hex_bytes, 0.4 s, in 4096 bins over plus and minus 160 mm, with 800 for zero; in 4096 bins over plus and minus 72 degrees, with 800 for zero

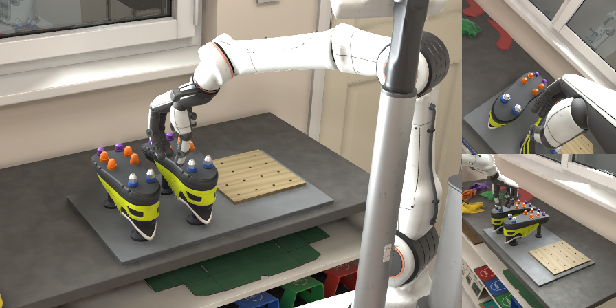R -105 767 1569, 0 100 -1, -70 1 72, 26, tips 21 43 177, 34 90 178, 9 91 178, -14 58 94, -30 56 85. Base. Camera 981, 2 44 90, 100 -4 0

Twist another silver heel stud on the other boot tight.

6F97C482D7FA80A633CFA800800800800800800800800800800800800800800800800800800
